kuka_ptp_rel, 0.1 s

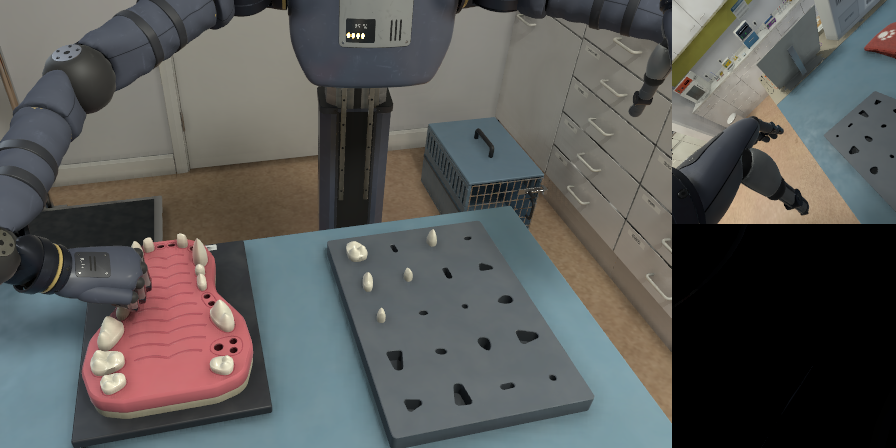R joints 74 44 -80 40 121 -109 -92, 506 -379 73, -41 2 -91, -14 99 9, 0, tips 16 37 124, 17 55 126, 7 44 66, -10 42 59, -22 41 53. L joints 83 55 -50 108 68 -98 43, 545 274 324, 0 0 -100, -100 0 0, 96, tips 15 12 123, 21 -106 124, 4 -106 125, -13 -107 122, -28 -104 102. Torso joints 738. Base. Camera 1133 -159 682, -77 8 -63, 8 100 2

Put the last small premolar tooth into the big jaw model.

R: PTP_REL {A1 0.21, A2 0.90, A3 -0.04, A4 2.16, A5 -0.41, A6 1.03, A7 1.75}
R: GRIP(0.3)
L: PTP_REL {A1 -0.02, A2 0.12, A3 0.06, A4 0.12, A5 0.07, A6 0.00, A7 0.02}
